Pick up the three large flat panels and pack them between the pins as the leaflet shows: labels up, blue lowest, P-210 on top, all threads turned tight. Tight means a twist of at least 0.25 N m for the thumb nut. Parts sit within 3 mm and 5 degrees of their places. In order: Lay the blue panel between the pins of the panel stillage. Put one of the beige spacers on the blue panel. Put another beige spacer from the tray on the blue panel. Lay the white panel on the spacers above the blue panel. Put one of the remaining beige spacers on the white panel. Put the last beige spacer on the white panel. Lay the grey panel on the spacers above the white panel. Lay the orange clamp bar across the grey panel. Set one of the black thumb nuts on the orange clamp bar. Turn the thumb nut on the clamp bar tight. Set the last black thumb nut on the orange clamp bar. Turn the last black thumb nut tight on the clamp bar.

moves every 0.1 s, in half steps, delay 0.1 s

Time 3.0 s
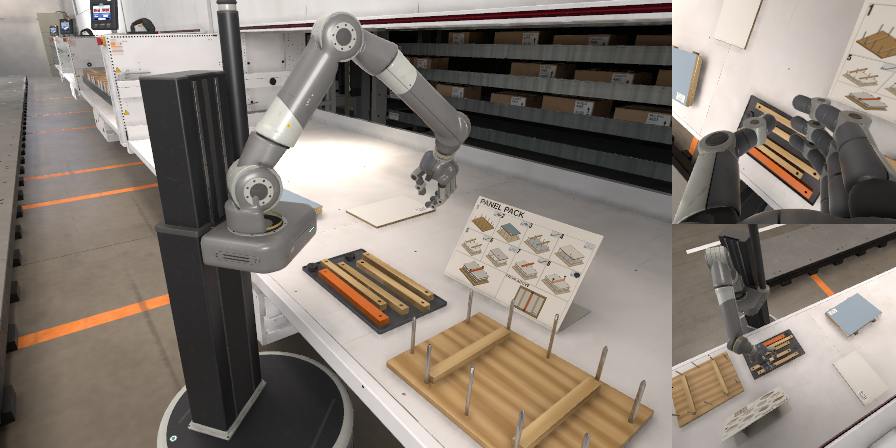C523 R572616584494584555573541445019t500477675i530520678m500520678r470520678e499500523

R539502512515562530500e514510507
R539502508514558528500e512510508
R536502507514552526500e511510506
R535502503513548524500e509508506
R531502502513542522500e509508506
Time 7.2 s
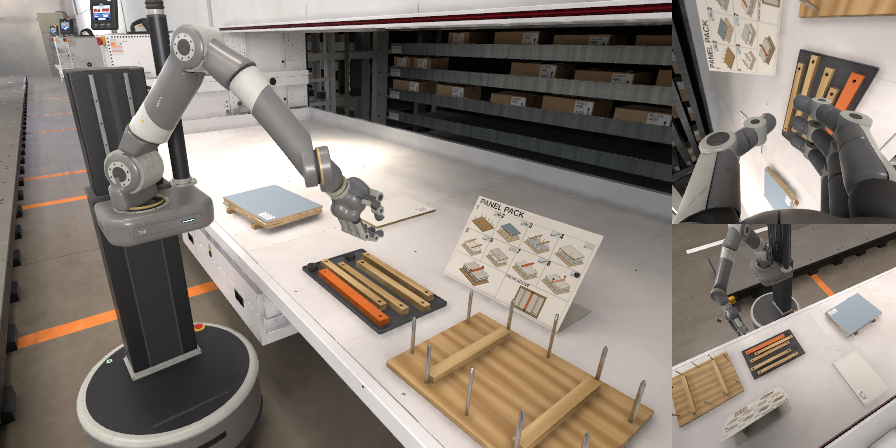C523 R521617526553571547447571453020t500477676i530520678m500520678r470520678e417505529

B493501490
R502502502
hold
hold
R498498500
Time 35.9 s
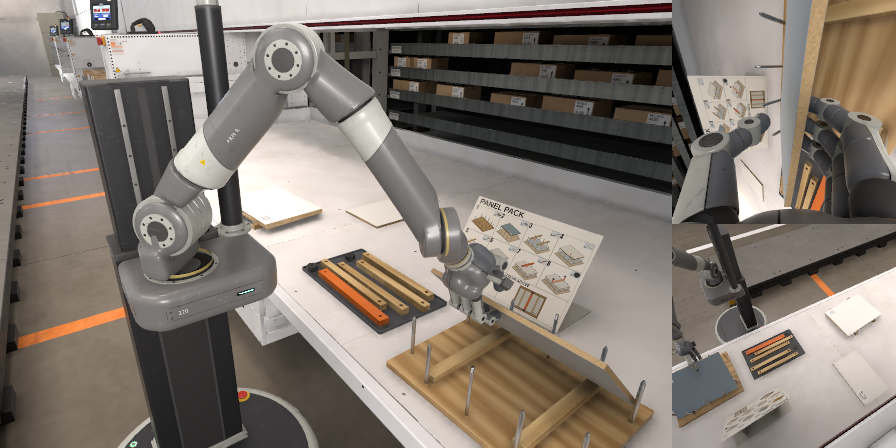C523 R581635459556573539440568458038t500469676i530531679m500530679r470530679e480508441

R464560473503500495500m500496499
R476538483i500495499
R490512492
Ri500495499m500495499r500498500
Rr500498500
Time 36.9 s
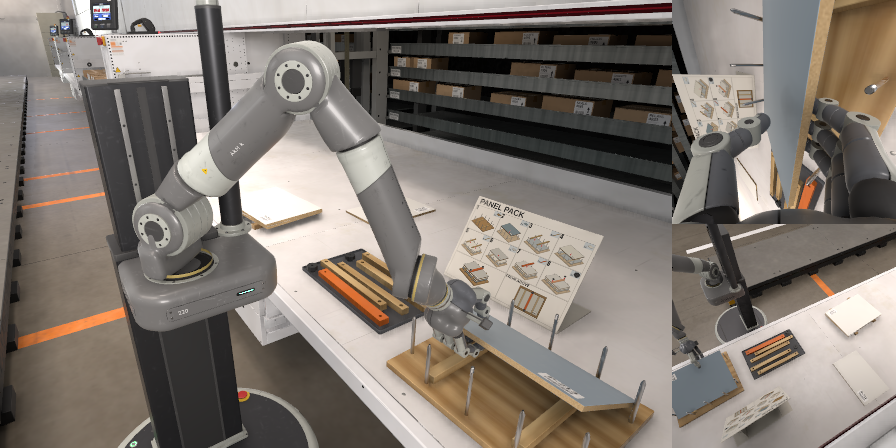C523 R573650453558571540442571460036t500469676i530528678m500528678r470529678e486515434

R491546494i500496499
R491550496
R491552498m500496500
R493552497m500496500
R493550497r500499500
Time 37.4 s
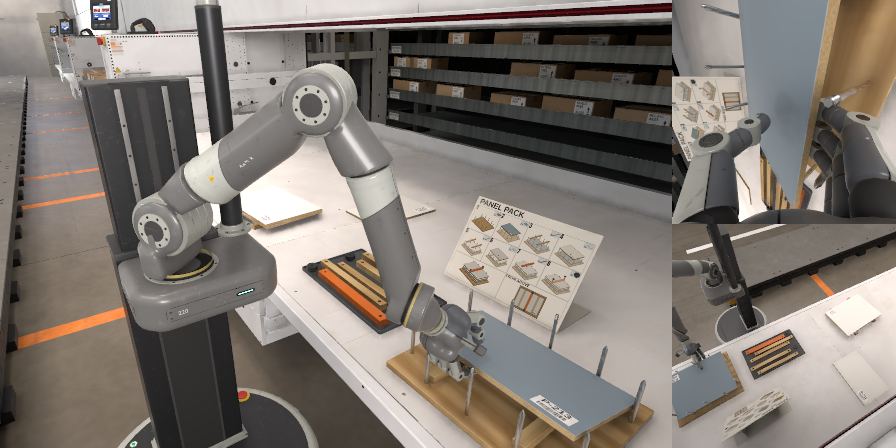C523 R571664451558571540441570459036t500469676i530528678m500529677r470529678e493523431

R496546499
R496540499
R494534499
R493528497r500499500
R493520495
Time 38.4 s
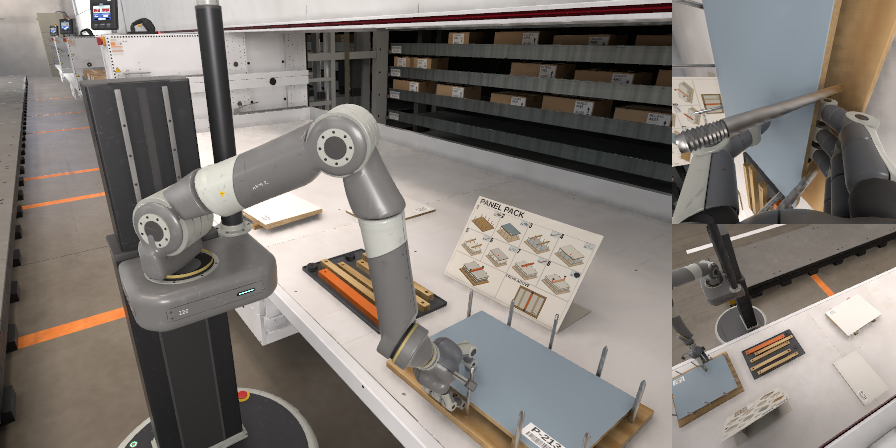C523 R568682449558571541442571460035t500469676i530527678m500527678r470528678e501538427

R467496478i500499499
R472482485m500500499
R478468490i500500499
R487476497i500501500r500499500
R496492499i500502501m500501501
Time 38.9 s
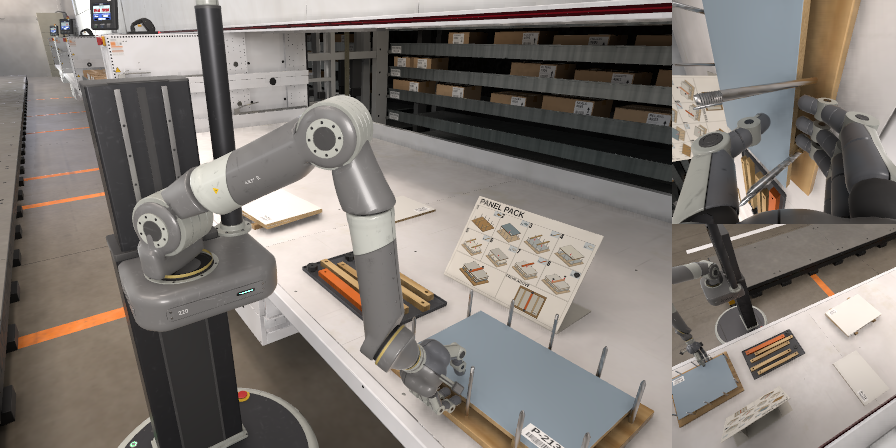C523 R560678444558571540442570460034t500469676i530526677m500527677r470529678e497533424

R500500500500498500500m500502501
hold
hold
R507502503
R511506506
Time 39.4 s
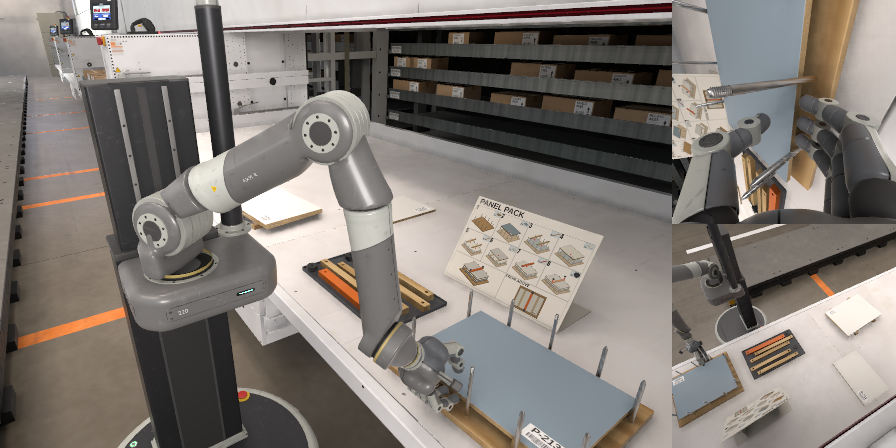C523 R559677444558571540442570459036t500469676i530528678m500528678r470529678e497532424

R510504508
R508502509
hold
R503500503502500500500
hold
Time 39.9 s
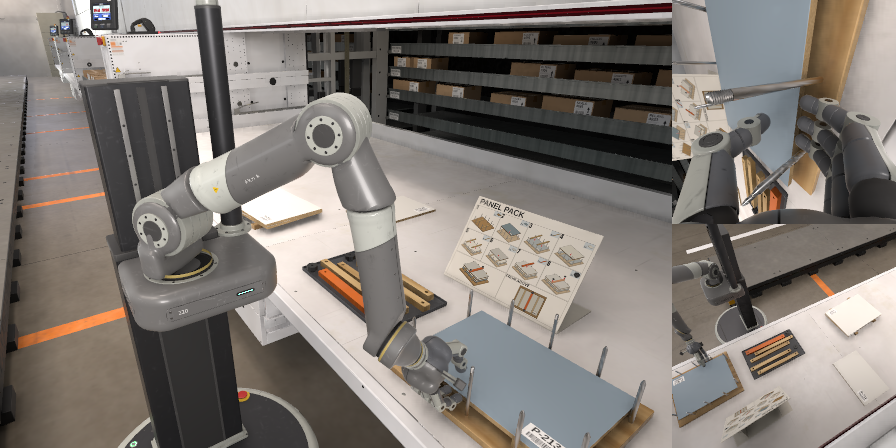C523 R562678445557571540442570459036t500469676i530529678m500529678r470529678e498533425

hold
R483468489
R469434478
R475410481
R493402497t500504500i500496500m500495500r500496500
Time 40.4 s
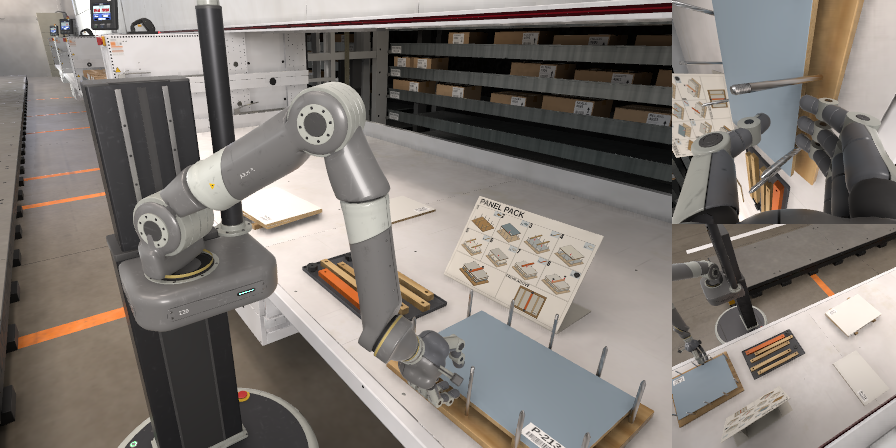C523 R558671443558571541442571459036t500469676i530529678m500529678r470529678e493527424

R505402523497500507500t500503500i500498500m500498500r500499500
R510412545492500512500t500509498i500495499m500495499r500496499
R518442566489500517500t500502500i500499500m500498500r500499500
R521474579486500521500t500507498i500495499m500495499r500496499e485472573
R521490581486500521500t500499501i500499500m500500501r500499501e497486572
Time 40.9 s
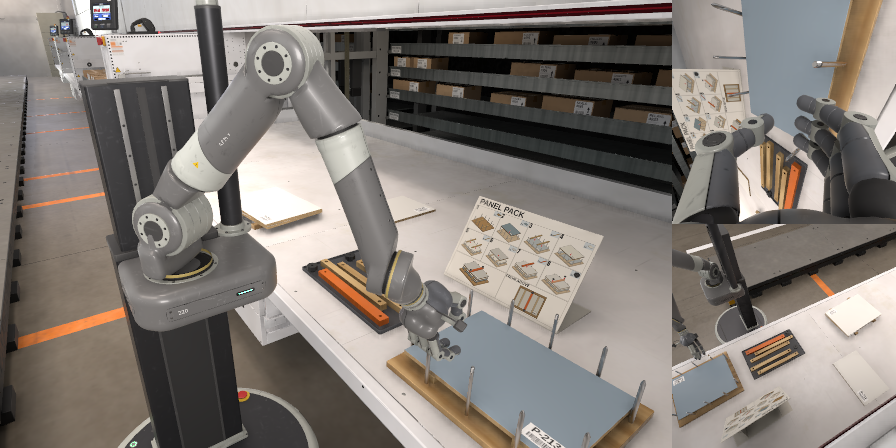C523 R559648451552577537437564457026t500475675i530525678m500524678r470525677e479507436

R520494573487500517500t500498501m500501500
R518498566489502515500
R518500564489502517500
R516498566489502517500i500501500e507510589
R516498566489502517500e504514585
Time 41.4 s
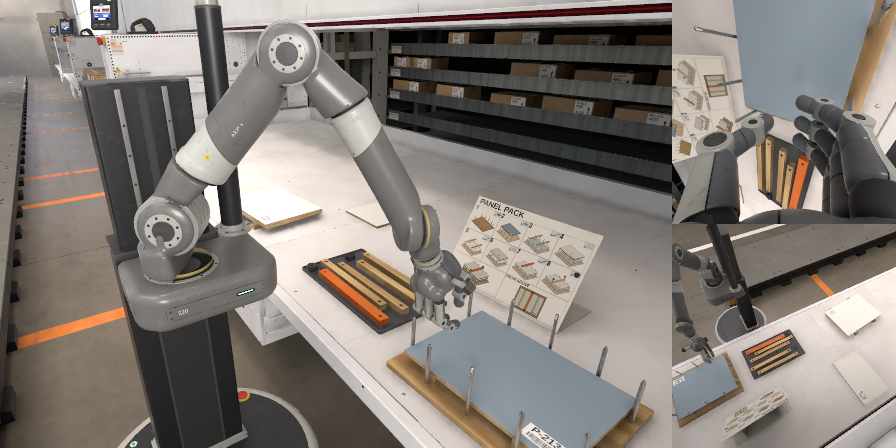C523 R565647471538588528427547451027t500474676i530523678m500524678r470525678e479506455

R518498566487502517500e505520583
R521500577486502519500e509530588
R524498593484502522500e512542594
R526500601481502525500e517556597
R528500604481502527500
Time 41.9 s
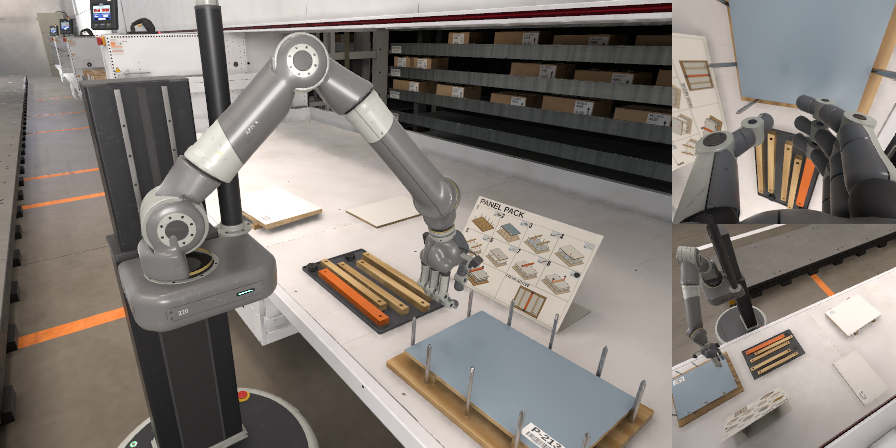C523 R570646491522596516420528447028t500474676i530524678m500525678r470524678e482513479

R527500598483502524500
R526500591484502522500
R519500572487500517500
R510502537494500509500
hold
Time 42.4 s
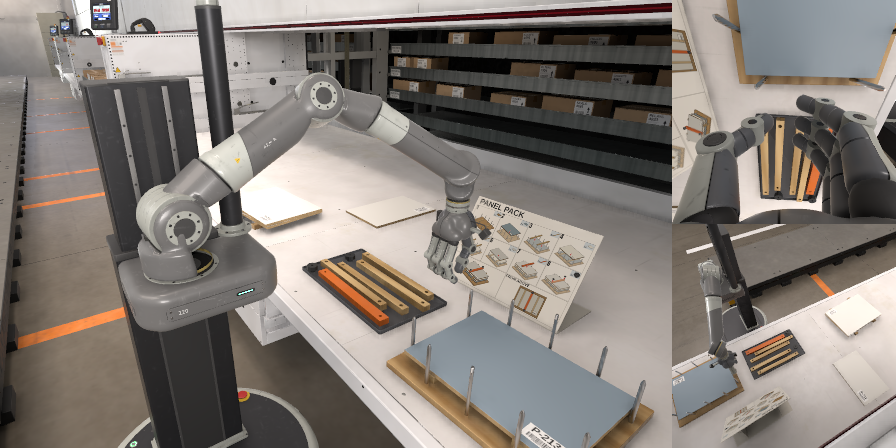C523 R576646516501600500416501446028t500474676i530524678m500525678r470524678e488534499

R500498498
hold
B498500500
B491500500
B479500500
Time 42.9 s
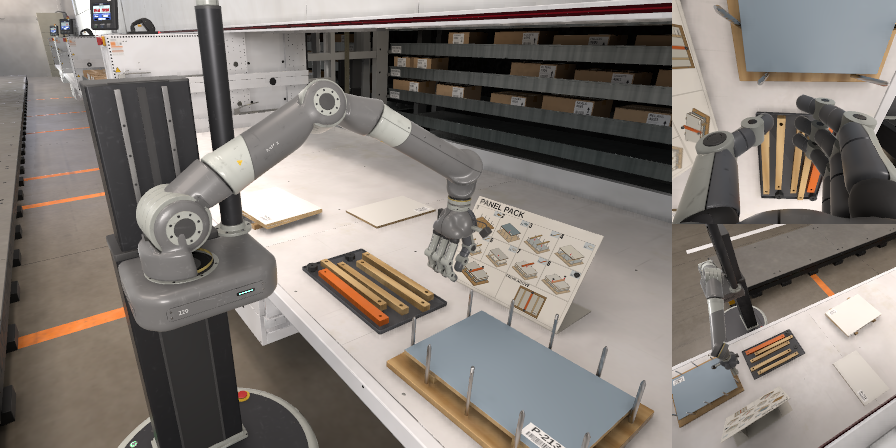C523 R576646518500600500416500446028t500474676i530524678m500525678r470524678e489535500

B466500499
B455500499
B447500499
B441500499
B437500499
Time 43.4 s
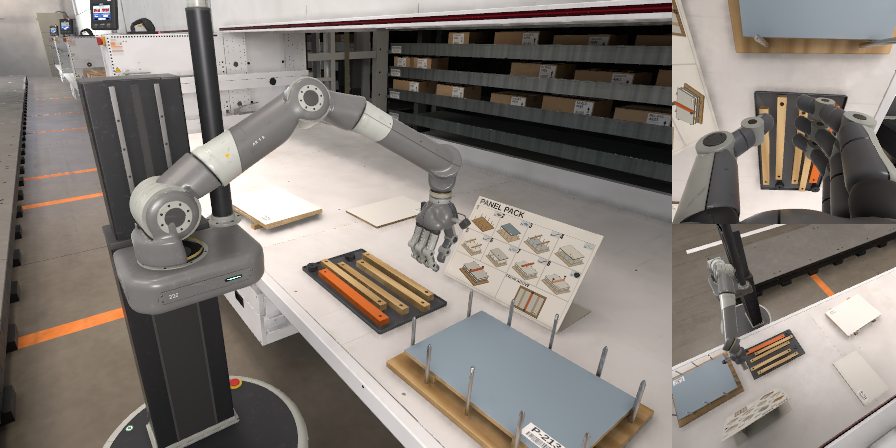C523 R566646534500600500416500446028t500474676i530524678m500525678r470524678e478535516

B437500499
B439500498
B445500498
B453500499
B462500500
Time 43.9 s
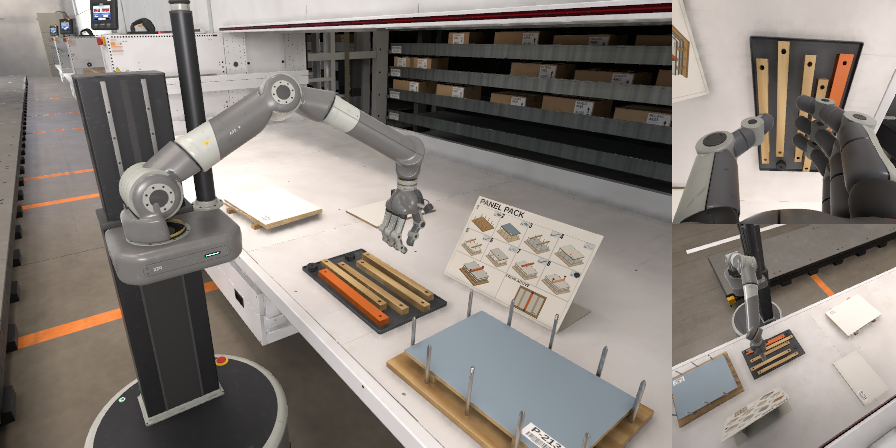C523 R548646561500600500416500446028t500474676i530524678m500525678r470524678e460535544

B474500500
B487500500
hold
hold
hold
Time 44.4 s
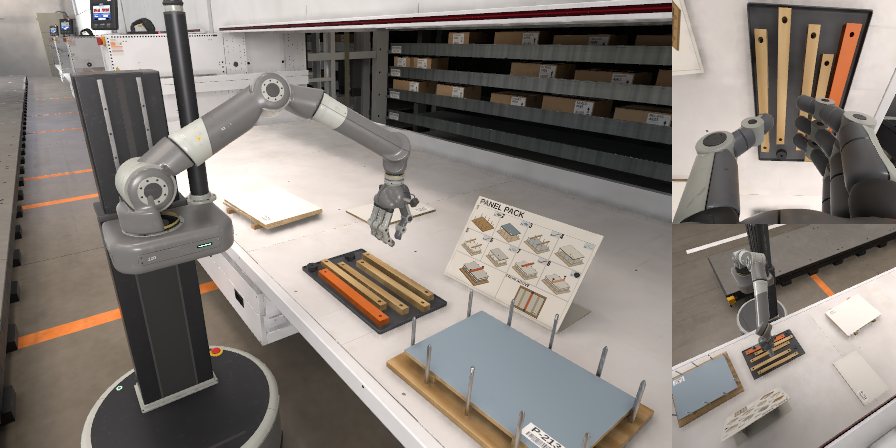C523 R541646571500600500416500447028t500474676i530524678m500525678r470524678e454535554

R500506500
R500544502
R501586504
R499606506
R499606506
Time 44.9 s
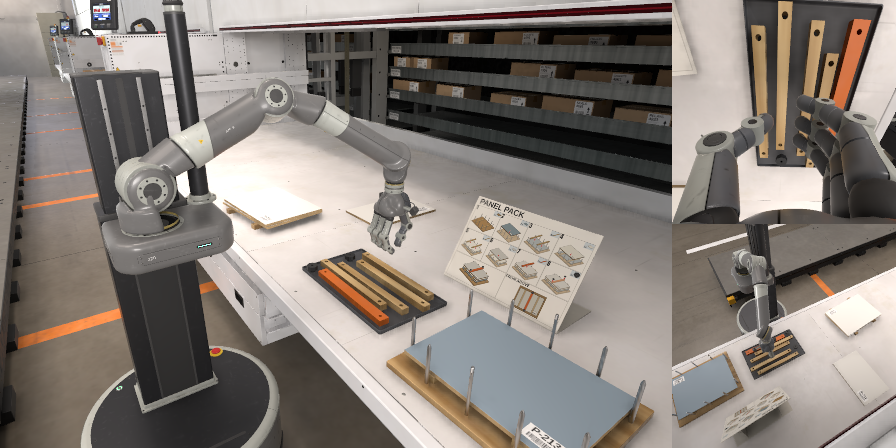C523 R542656572499600500416499446028t500474676i530524678m500525678r470524678e456541555

R501604504
R501598504
R501560504502498498500
R500518502
hold
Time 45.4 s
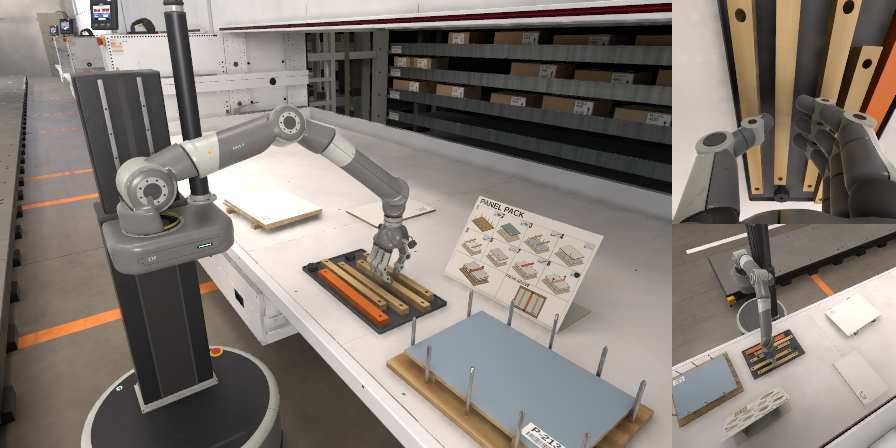C523 R542682573499600500416499446028t500474676i530524678m500525678r470524678e462557557

hold
R500514498
R498528498
R500534498500502500500
R500530500
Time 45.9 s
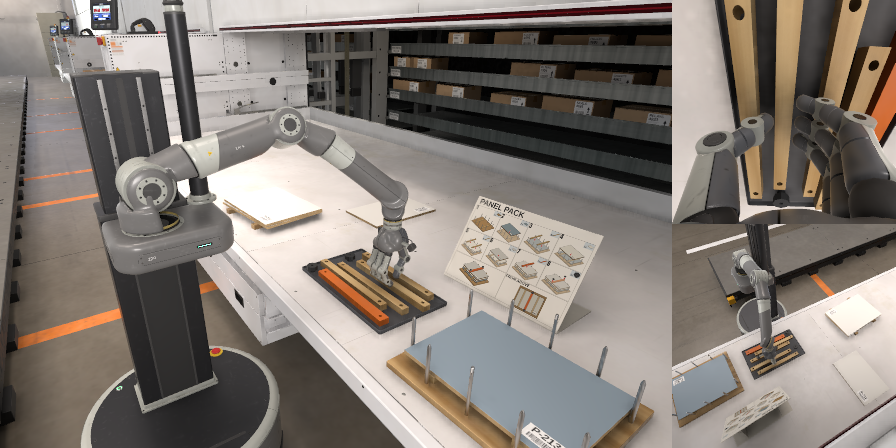C523 R542685573500600500416500446028t500474676i530524678m500525678r470524678e462558557

R500518500
R500506500
hold
Rt500504500i500497500m500496500r500495500
Rt500505500i500496500m500495500
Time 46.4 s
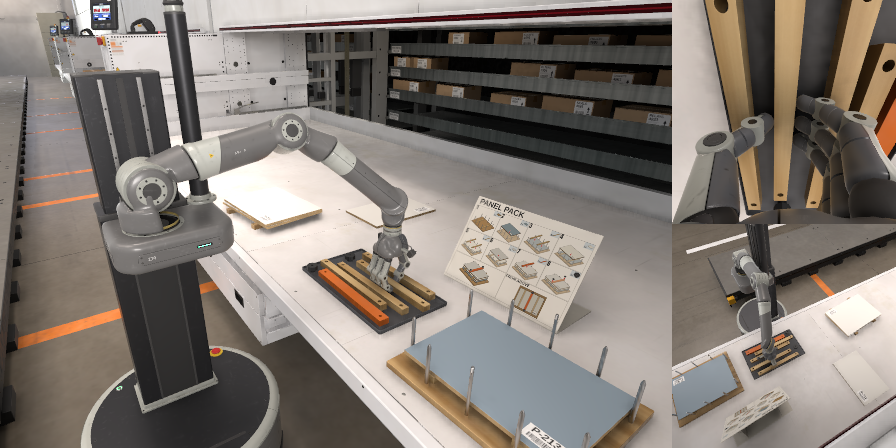C523 R542689573500600500416500446028t500474676i530524678m500525678r470524678e463562557

Rt500505500r500494500
Rt500499500i500496500m500501500r500500499
Rt500508497i500497499m500496499r500495498
Rt500516494i500494498m500492497r500491497
Rt500523491i500491497m500489496r500488496
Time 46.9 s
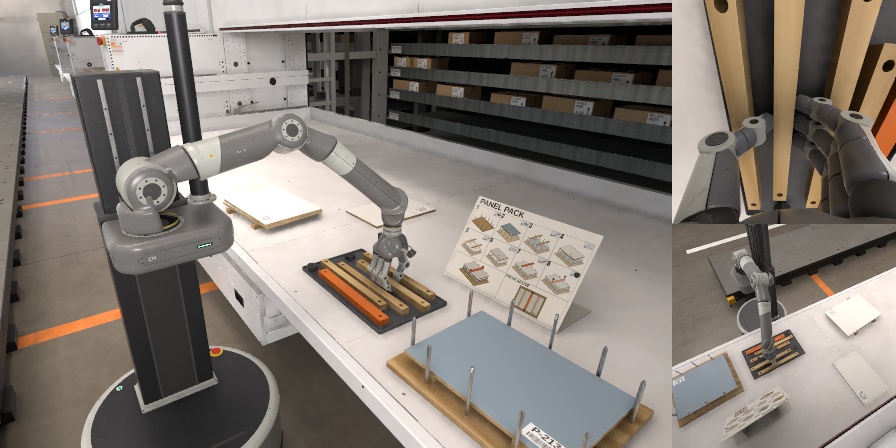C523 R542689573500600500416500446022t500476676i530521678m500521678r470521678e463561557

Rt500521491
Ri500490496m500489496r500488496
hold
Rt500520492
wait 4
R500498498
hold
hold
hold
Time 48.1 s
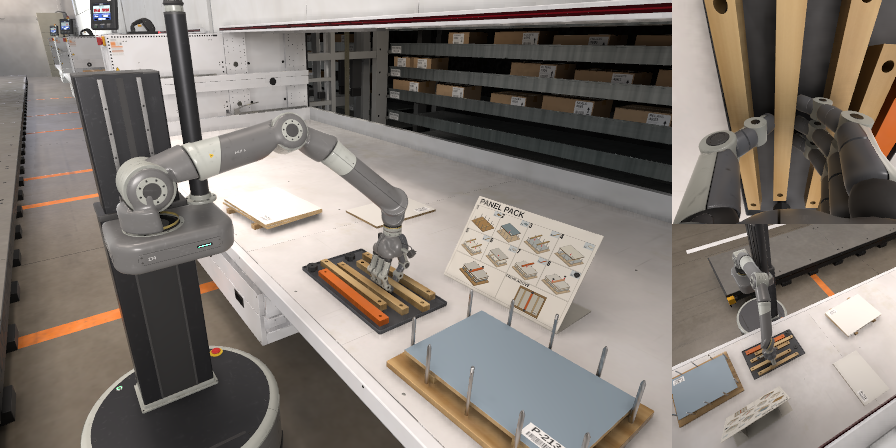C523 R542689573500600500416500446020t500478675i530521678m500521678r470521678e463561557

R500462500
R500424500
R502406498500496500500
R502414489500488500500
R508422472500472500500
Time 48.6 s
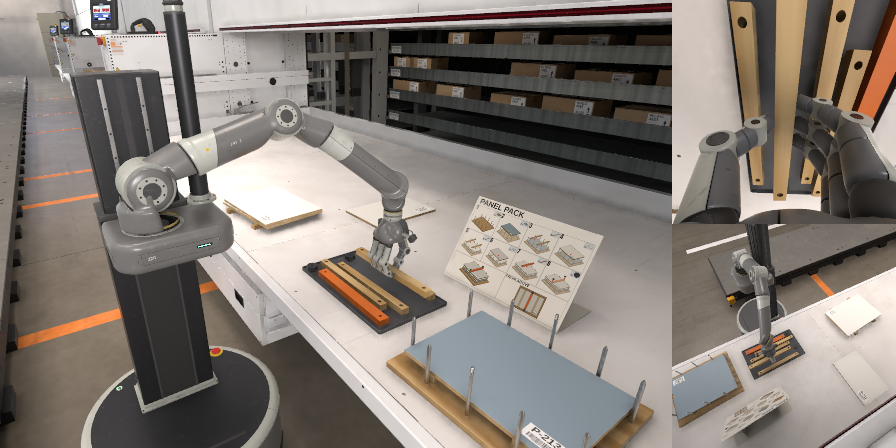C523 R542674572500600501417501444020t500478675i530521678m500521678r470521678e461552556

R511428455498456500500
R515446446498446500500
R516464443500442502500
R516474441500442502500
R516476441500440500500
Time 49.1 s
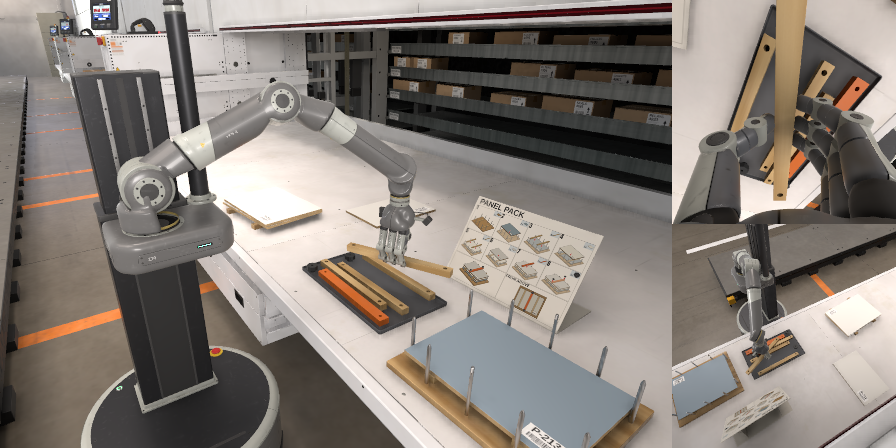C523 R545659559500600500450500413020t500478675i530521678m500521678r470521678e461540546

R516478441500440500500
R518478441500442500500
R516476441500442500500
R514476442500440500500
R516478441500440500500
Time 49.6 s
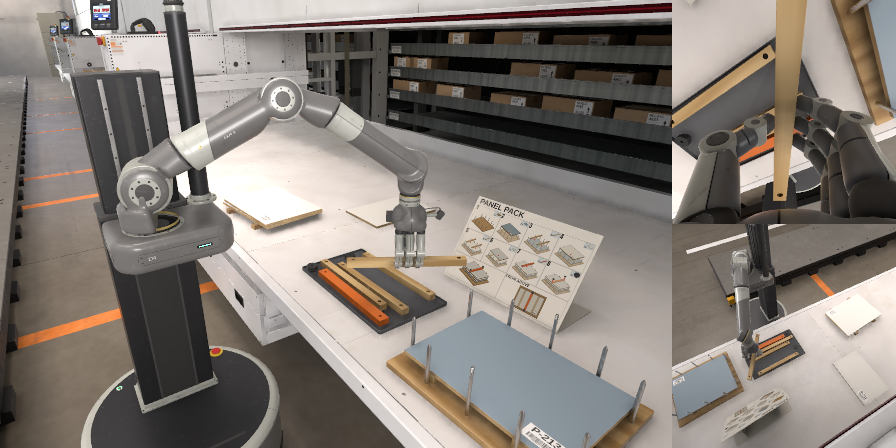C523 R550653543500600500505500400020t500478675i530521678m500521678r470521678e464535533

R516478441500442500500
R516476441500442500500
R515478446500444500500
R509488467500466500500
R502496489
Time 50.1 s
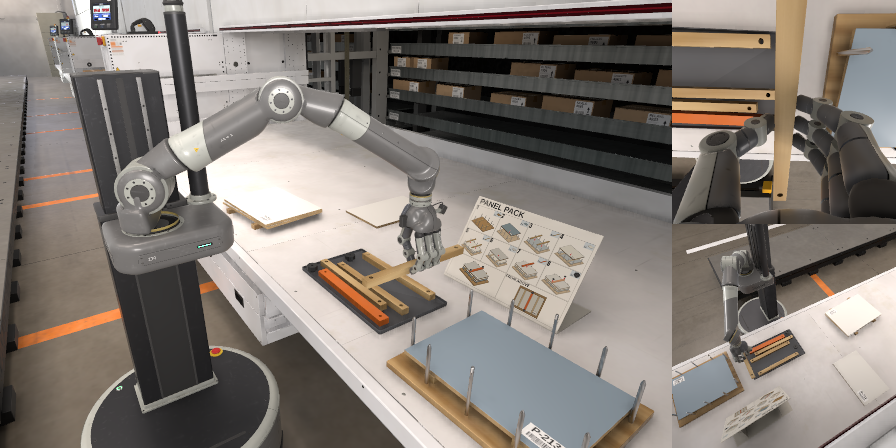C523 R554647528500600500556500417020t500478675i530521678m500521678r470521678e466533520

hold
hold
hold
B504500500
R500498500500498500500 B512500500
B522500500
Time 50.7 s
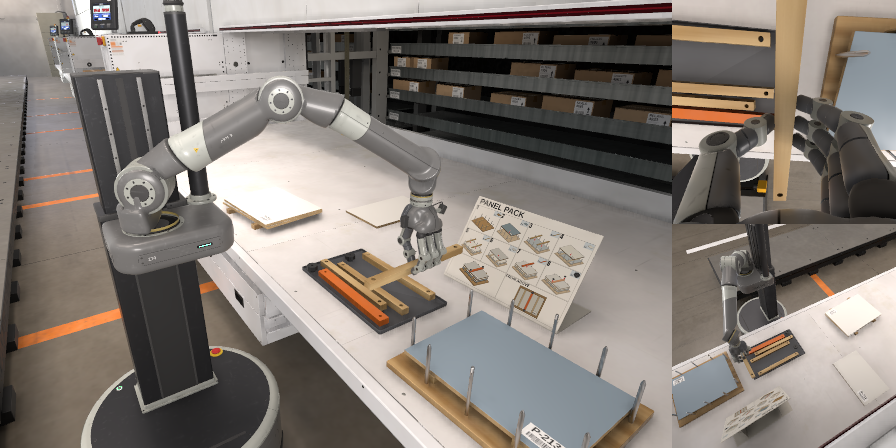C523 R554647527500600500557500418020t500478675i530521678m500521678r470521678e466533519

R502500498 B530500500
B538500500
B545500500
B551500500
B557500499
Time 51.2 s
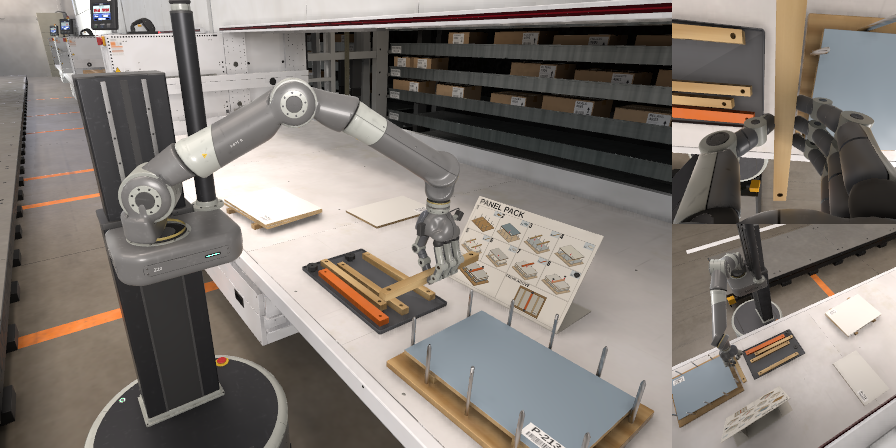C523 R564647512501600500557500418020t500478675i530521678m500521678r470521678e476533504

B562500499
B565500500
B568500500
B569500500
B569500500
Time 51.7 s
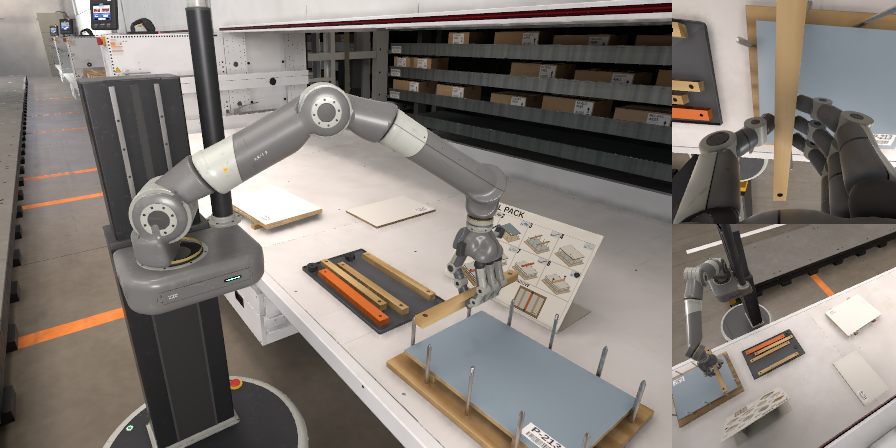C523 R583647483500600500557500418020t500478675i530521678m500521678r470521678e494533475

B568500500
B566500500
B562500500
B557500500
B552500499
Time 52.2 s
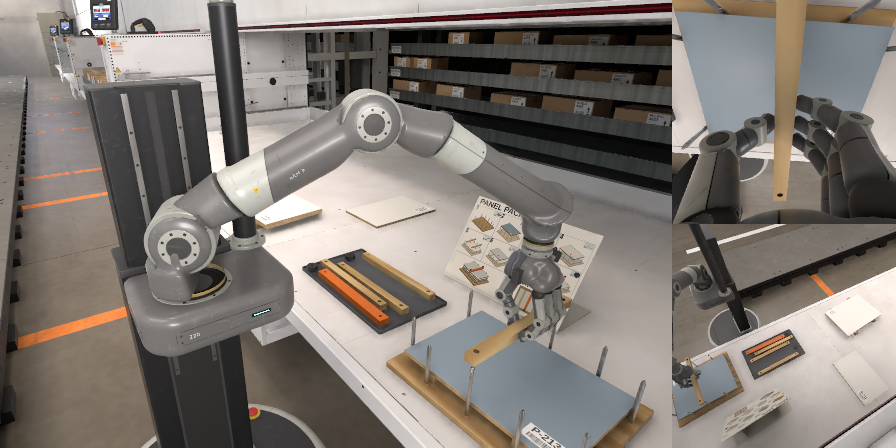C523 R603647452500600500557500418020t500478675i530521678m500521678r470521678e514534444

B546500499
B538500500
B530500500
Rt500519492i500489496 B522500500
B513500500
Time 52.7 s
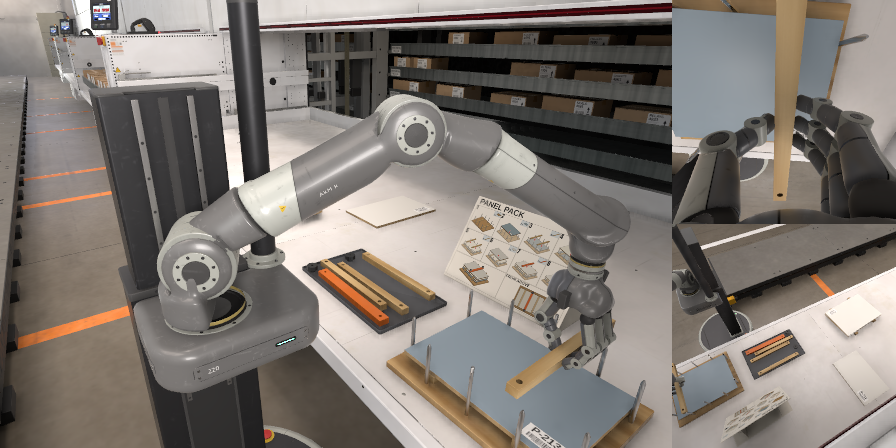C523 R615647432500600500557500418020t500478675i530521678m500521678r470521678e527534424

B505500500
hold
hold
hold
R501520504498500498500
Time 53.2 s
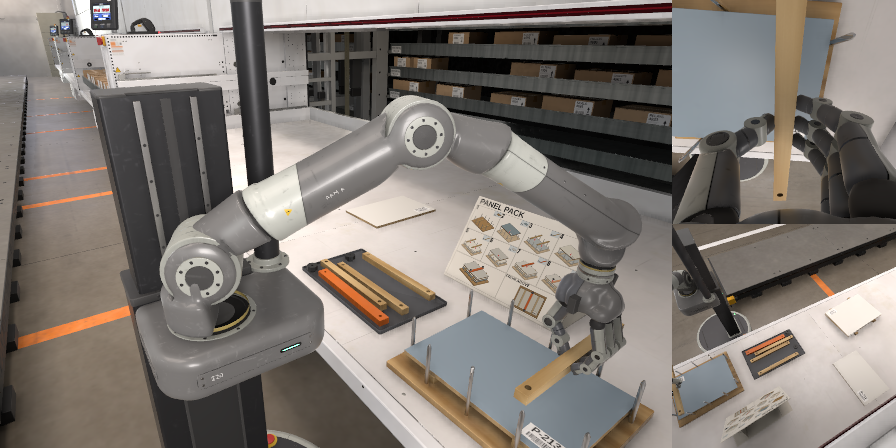C523 R617647429500600500557500418020t500478675i530521677m500521678r470521678e529534421

R502542508496500499500
R502548510496500499500
R503540505496500499500
R500528502
R500522500
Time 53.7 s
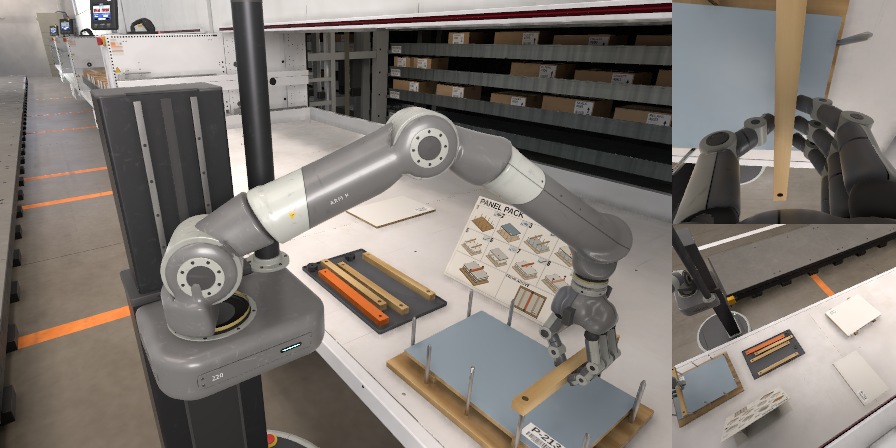C523 R617656430501600497557497418020t500478675i530521677m500521678r470521678e531539424

R500524500
R500532500
R500542500
R498550500
R500552500
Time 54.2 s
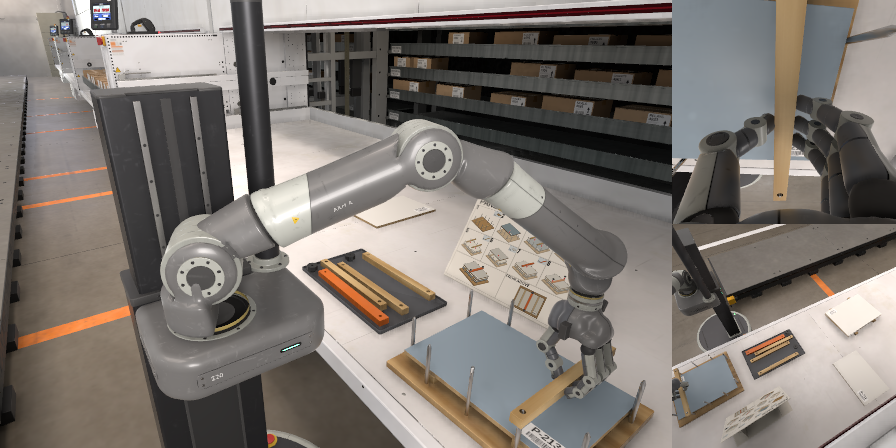C523 R618665431501600497557497418020t500478675i530521677m500521678r470521678e533544424

R498552500
R500538498500500498500
R500524498
R500510500
hold
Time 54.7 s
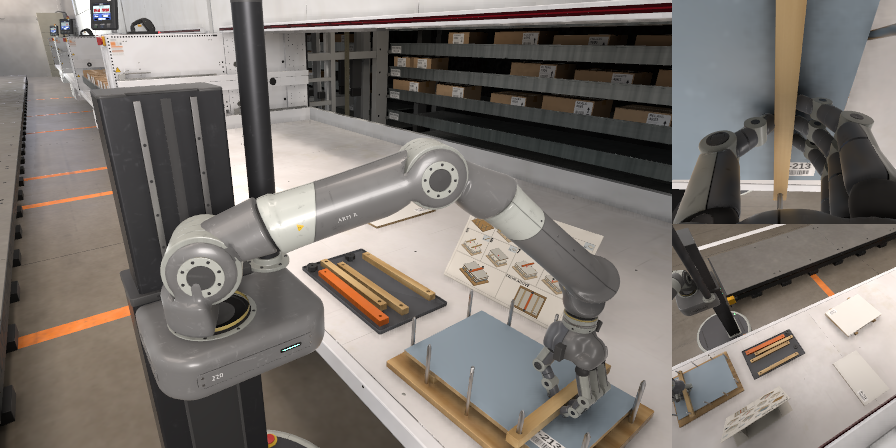C523 R618677430501600497557496418020t500478675i530521677m500521678r470521678e536551424

hold
Rt500510497i500494498m500494498r500494498
Rt500501500i500499500m500499500r500499500
Rt500498500i500501500m500501500r500501500
R498504500t500497500i500503500m500503500r500502500
Rt500496500i500504500m500504500r500504500
Rt500493501i500506500m500506500r500507500
Rt500492501i500504500r500505500
Rt500491501
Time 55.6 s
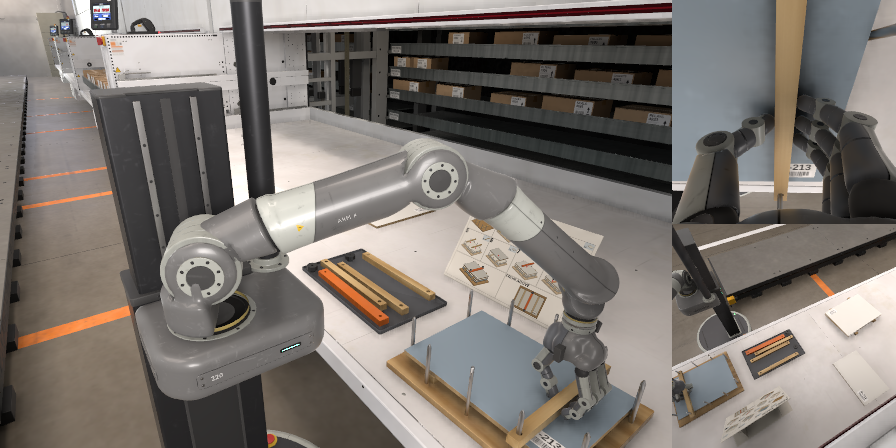C523 R618677430502600497557496418028t500475675i530526678m500526678r470526679e536551424

Rt500491501i500501500
Rt500492501
R498478500t500493501
R498434500
R500400500t500501500
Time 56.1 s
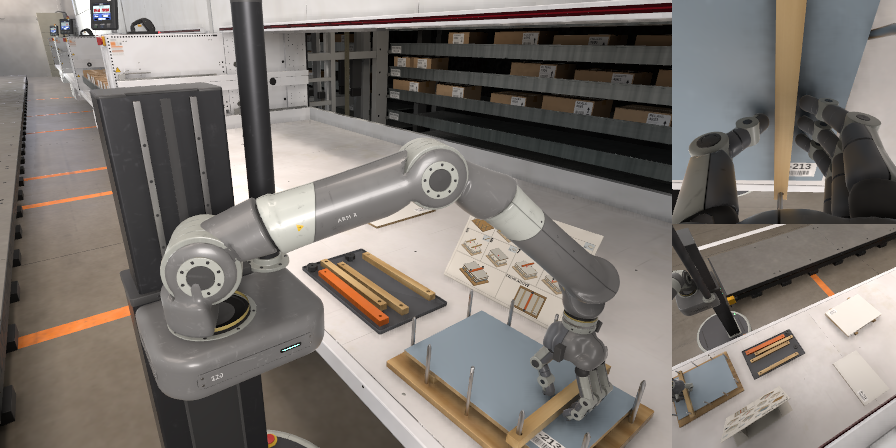C523 R617675430501600497557497418040t500466676i530528678m500529678r470529679e535550424

R500390500t500504500
R495404515500510502500t500501500i500504500m500503500r500503499
R489424545500526502500
R481450576500542500500
R477478595502556500500i500501500r500501500
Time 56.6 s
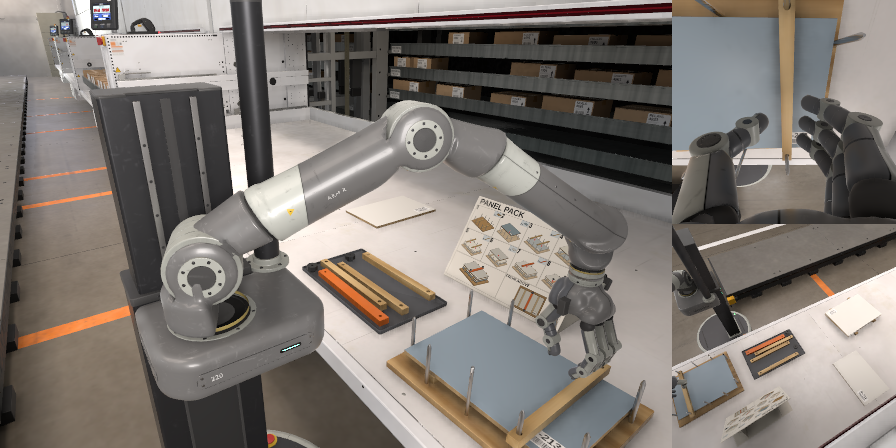C523 R616650435502600497549497413041t500466676i530531678m500531678r470531678e528535426

R475494604502562500500
R476500605502562500500
R476500605502562500500
R475498604502562500500
R475498604502562500500
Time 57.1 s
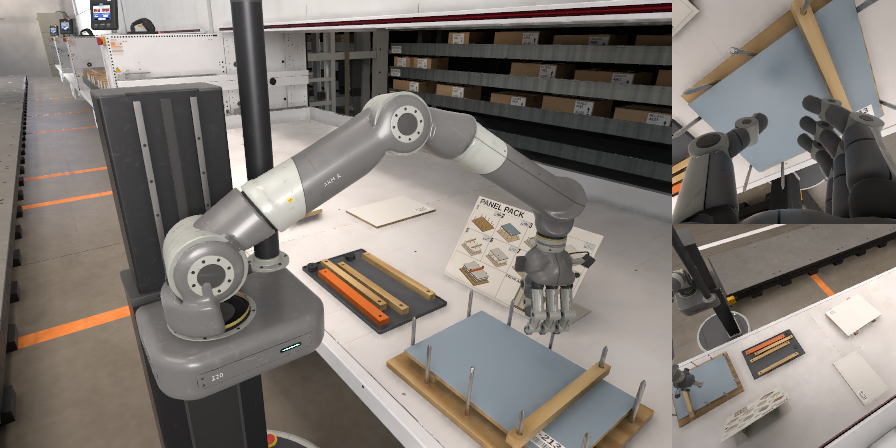C523 R610647462501600498494498400043t500466676i530532678m500532678r470532678e523535444

R476498605502562500500
R473500604502562500500
R475498604502562500500
R475498604502562500500
R475500604502562500500
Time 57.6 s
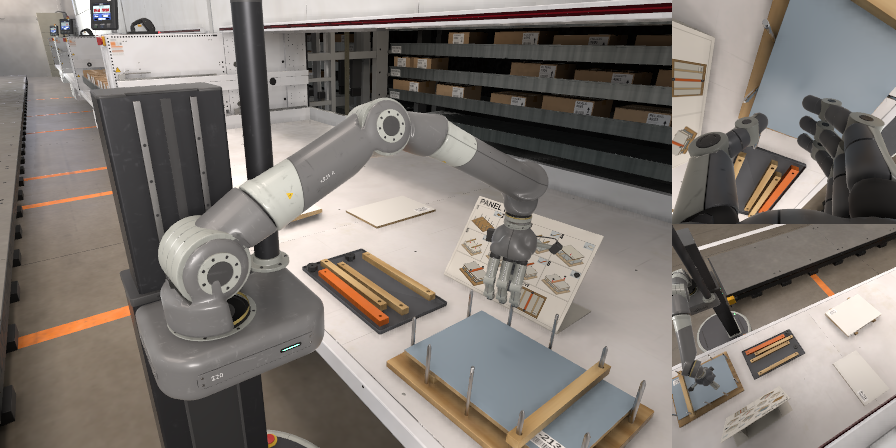C523 R603647491500600499439500421043t500466676i530532678m500532678r470532678e517541460

R480500580500548500500
R490500539500522500500
hold
hold
hold
